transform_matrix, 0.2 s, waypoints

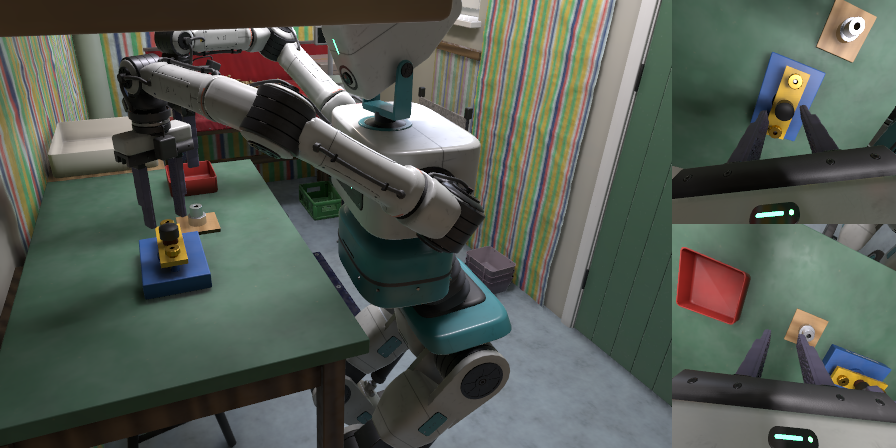R 437 -270 143, 0 0 -100, -31 95 0, 44. L 490 -25 122, 0 0 -100, -83 -55 0, 54. Base. Camera 429 913 561, -25 -85 -46, -96 27 1
right matrix: -0.951 -0.310 0.002 0.437 -0.310 0.951 -0.001 -0.270 -0.002 -0.002 -1.000 0.143; gripper: 0.044
left matrix: 0.551 -0.834 -0.002 0.490 -0.834 -0.551 0.001 -0.025 -0.002 0.001 -1.000 0.122; gripper: 0.054
base: 0.000 0.000 0.000

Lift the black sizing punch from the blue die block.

right matrix: -0.951 -0.311 0.002 0.437 -0.311 0.951 -0.001 -0.270 -0.002 -0.002 -1.000 0.143
left matrix: 0.552 -0.834 0.002 0.489 -0.834 -0.552 -0.011 -0.025 0.010 0.004 -1.000 0.119
base: 0.000 0.000 -0.001
